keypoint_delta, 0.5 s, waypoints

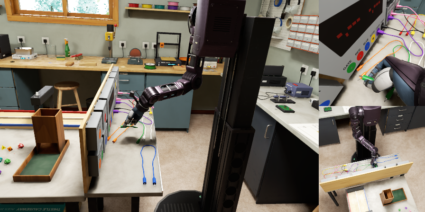R -138 522 1010, -49 70 -52, -25 46 85, 2, tips 17 28 104, 13 49 105, 5 37 55, -8 35 49, -18 34 45. Base. Camera 611, 2 38 93, 100 -6 0

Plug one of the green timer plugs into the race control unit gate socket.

R480510491488504515496501507t500506498i501494498m500500500r500500500l500500500 B500500500
